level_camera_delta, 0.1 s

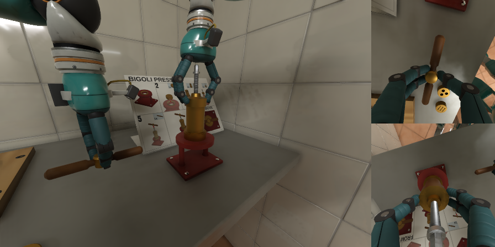R 29 31 332, -2 100 -1, -93 -2 -37, 50, tips 0 -34 145, 12 33 147, -12 34 146. L -157 130 206, 0 100 1, 69 0 -72, 14, tips 0 15 145, 12 -14 147, -12 -18 146. Base. Head 0 17. Camera 229, 0 30 96, 100 0 0

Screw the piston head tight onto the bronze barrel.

R500500500499557500485t500533489i500473493m500473493 L500500500500500500486t500489496i500506498m500511496 B500500500 E500500
